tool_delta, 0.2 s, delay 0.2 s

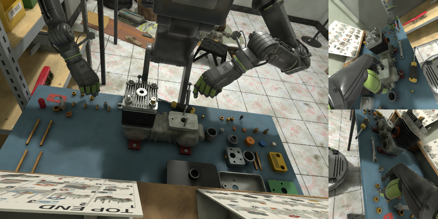R -176 619 594, 0 100 0, 78 0 -63, 12, tips 15 27 124, 15 66 125, 7 43 74, -10 40 66, -21 39 59. L 232 480 518, 0 100 0, 95 0 30, 39, tips 15 -10 124, 15 -84 125, 7 -43 74, -10 -40 66, -21 -39 60. Base. Camera 662, 13 74 66, 98 -18 0

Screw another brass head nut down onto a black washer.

R499498505500499501500t501500500i500500500m500500500r499500500l500500500 L500500500500500500500t500501501i500500500m500500499r500500499l500500500 B500500500
